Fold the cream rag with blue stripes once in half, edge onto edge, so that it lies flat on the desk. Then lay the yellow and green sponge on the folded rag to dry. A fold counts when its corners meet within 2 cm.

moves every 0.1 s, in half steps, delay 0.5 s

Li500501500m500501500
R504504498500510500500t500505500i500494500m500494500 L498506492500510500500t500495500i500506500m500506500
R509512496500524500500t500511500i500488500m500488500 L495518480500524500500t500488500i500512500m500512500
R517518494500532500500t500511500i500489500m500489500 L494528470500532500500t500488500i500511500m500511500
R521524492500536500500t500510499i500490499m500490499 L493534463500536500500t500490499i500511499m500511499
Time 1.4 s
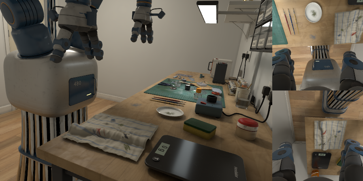C514 R467507366500600500539500592115t500428616i515570617m485570617e410407391 L508493440500600500460500408114t500572616i515429617m485429617e466405496

R522524491500536500500t500510499i500490499m500490499 L491538460500536500500t500490499i500511499m500511499
R522526491500536500500t500511500i500489500m500489500 L491538460500536500500t500489500i500511500m500511500
R522526491500536500500t500511500i500488500m500488500 L491538460500534500500t500488500i500512500m500512500
R522526491500534500500t500512500i500488500m500488500 L492538457500534500500t500488500i500512500m500512500
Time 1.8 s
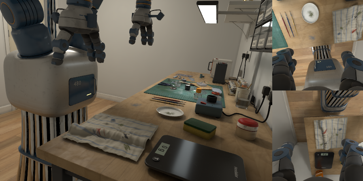C514 R468509365500600500550500587104t500435617i515562618m485562618e411408391 L507495437500600500450500413104t500564617i515438618m485438618e467406495

R522524491499534498500t500511500i500488500m500488500 L490538458497536499500t500488500i500512500m500512500
R521526492499536498500t500501500i500499500m500499500 L491538460497536499500t500498500i500502500m500502500
R519526493500536500500t500506499i500495499m500495499 L491538460500534500500t500492499i500507499m500507499
R519528493500536500500t500503500i500497500m500497500 L493538459500534500500t500496500i500503500m500503500
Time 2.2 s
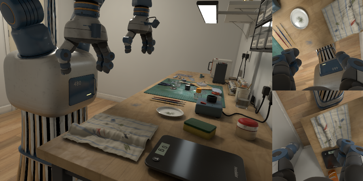C514 R473515363500600500572500570081t500447616i515550618m485550618e418411389 L505504428500600501428500431079t500552616i515450617m485450617e471411488

R519530493500534500500t500505500i500495500m500496500 L491538460500536500500t500494499i500505499m500505499
R517530494500534500500t500505499i500496499m500496499 L491540460500536500500t500489497i500509498m500509498
R515530495500536500500t500511497i500491498m500491498 L492542462500534500500t500499500i500501500m500501500
R513530494500536500500t500502500i500498500m500498500 L492544466499534498500t500502501
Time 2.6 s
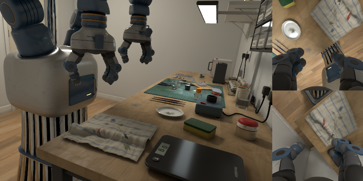C514 R478521361500600500588500548062t500456616i515541618m485541618e425415388 L504512419500600500412500452060t500542616i515460617m485460617e474417480

R511532495500534500500t500498501i500501501m500501501 L491546469497536499500
R510532497499534498500 L494548474498536501500i500498501m500498501
R506532499500536500500 L495548480500534500500
R504528498500536500500t500499500 L498546487500534500500t500501500
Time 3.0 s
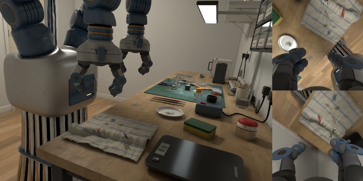C514 R482527360500600500597500522052t500462616i515536617m485537617e432420387 L502521410500600501402500478044t500534615i515466616m485466616e477425472

R502522499500534500500 L499536494500534500500
R498516501500534500500 L499524498500536500500
R498508501499526498500 L498512501500526500500
hold
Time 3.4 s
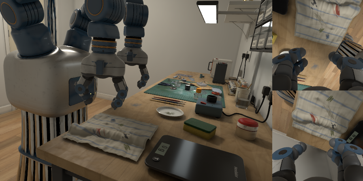C514 R485535358500600500600500495051t500463616i515535617m485536617e438425387 L501532403500600500400500505050t500537616i515464617m485464617e479434465

R500500500500502500500 L498500501
R500498500
hold
R496524502 L499524498500502500500
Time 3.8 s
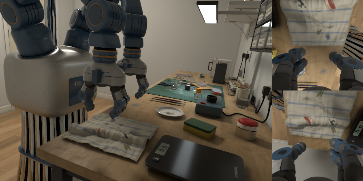C514 R485539358500600500595500469051t500462616i515536618m485536618e442428387 L500539402500600501405500531051t500538616i515464618m485464618e482441463

R494562501 L498562496e509540487
R495586498500502500500 L498586496e513558482
R495590498 L498590496e508560480
R496572502500502500500 L497572499497502499500
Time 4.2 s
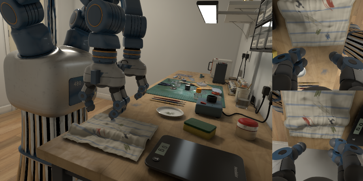C514 R485539358500600500594500467051t500462616i515536618m485536618e442428388 L500539402500600501405500533051t500538616i515464618m485464618e482441463

R498548501 L498550501
R498526501499502498500 L500526500499502498500
R498510501 L500510500
hold
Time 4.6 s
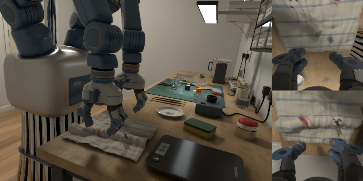C514 R484554358500600500594500466051t500462616i515536618m485536618e446435385 L500554401500600501406499533051t500538616i515464618m485464618e484449460

hold
R500500500
hold
L498500501
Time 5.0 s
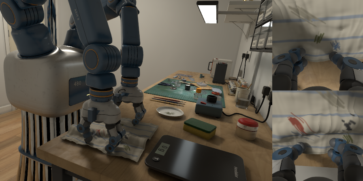C514 R484563358500600500594500465051t500462616i515536618m485536618e449444383 L500563401500600500406500535051t500538616i515464618m485464618e484457457

R500502500 L498502501
R500504500 L498504501
L500504500
R498506501 L500506500
hold
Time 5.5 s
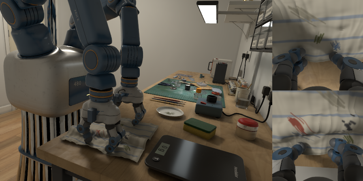C514 R484563358500600500594500465052t500462616i515536618m485536618e449444383 L500563401500600500406500535051t500538616i515464618m485464618e484457457

Rm500501500
R500508500
Ri500501500
Lm500499500
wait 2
